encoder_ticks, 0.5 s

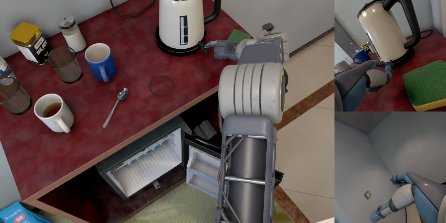R joints 14 -42 16 145 79 -33 19, 508 -190 1379, 100 3 -8, 4 -99 9, 81, tips 13 -10 103, 18 89 104, 3 90 105, -11 90 102. L joints -19 61 22 71 94 -63 -33, 851 -100 951, 41 -5 -91, -49 -85 -18, 0, tips 28 -65 79, 23 -91 103, 4 -33 53, -9 -31 49. Torso joints 584. Camera 300 195 1668, 48 -8 -87, -27 -96 -6
2208,1576,2234,3700,2946,1668,2267,81,13,-10,103,18,89,104,3,90,105,-11,90,102,1829,2744,2299,2858,3120,1333,1674,0,28,-65,79,23,-91,103,4,-33,53,-9,-31,49,584

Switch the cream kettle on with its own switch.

2208,1575,2233,3700,2946,1669,2266,81,13,-10,103,18,89,104,3,90,105,-11,90,102,1852,2600,2323,3018,3147,1319,1698,0,28,-66,79,24,-92,102,4,-33,53,-9,-31,50,584
